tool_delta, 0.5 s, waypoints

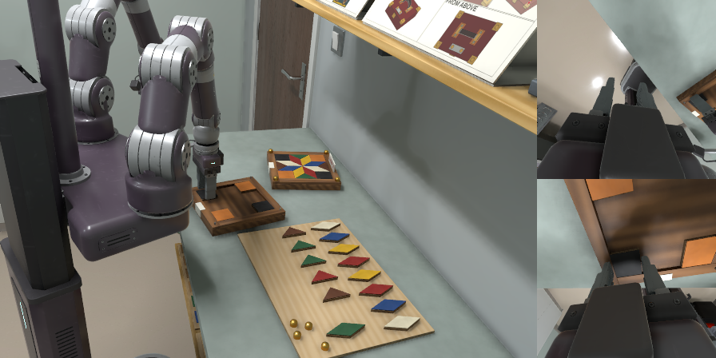R -134 713 1221, 0 100 0, 45 0 -89, 52. L -319 597 1453, 1 100 1, 82 -1 -57, 42. Base. Camera 756, 3 48 88, 100 -6 0

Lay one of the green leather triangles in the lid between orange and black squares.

R512527471500500502491 L500500500501500501499 B500500500
